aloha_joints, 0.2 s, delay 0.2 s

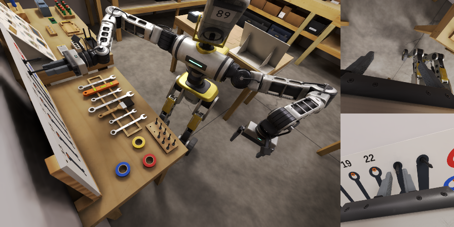R joints 116 70 -120 113 1 -55 -80, 593 -383 336, 97 -26 -2, -26 -97 0, 26. L joints 34 106 -24 126 107 -91 28, 286 391 212, 0 0 -100, 0 -100 0, 110. Torso joints 334. Base. Camera 753 215 760, -56 -25 -79, -57 81 16
[0.591, 1.859, -0.421, 2.198, 1.875, -1.580, 0.489, 1.00, 2.024, 1.223, -2.098, 1.965, 0.020, -0.963, -1.404, 0.23, 0.334, 0.000, 0.000, 0.000]

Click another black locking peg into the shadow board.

[0.591, 1.858, -0.422, 2.198, 1.874, -1.579, 0.489, 1.00, 2.071, 1.199, -2.084, 2.276, 0.431, -1.255, -1.528, 0.23, 0.334, 0.000, 0.000, 0.000]
